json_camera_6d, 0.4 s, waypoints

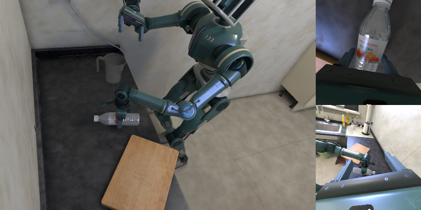R -119 -315 1043, 0 93 -38, -79 -23 -56, 92. L -198 74 1213, -20 65 73, -10 -76 65, 77. Camera 999, 19 -66 -73
{"right": {"position": [-0.119, -0.315, 1.043], "rotation": [0.610, -0.298, -0.734, -0.792, -0.234, -0.564], "gripper": 0.092}, "left": {"position": [-0.198, 0.074, 1.213], "rotation": [-0.976, -0.058, -0.212, -0.096, -0.755, 0.649], "gripper": 0.077}}

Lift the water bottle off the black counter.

{"right": {"position": [-0.120, -0.315, 1.043], "rotation": [0.610, -0.298, -0.734, -0.792, -0.233, -0.564], "gripper": 0.092}, "left": {"position": [-0.199, 0.079, 1.217], "rotation": [-0.976, -0.056, -0.210, -0.097, -0.753, 0.651], "gripper": 0.054}}
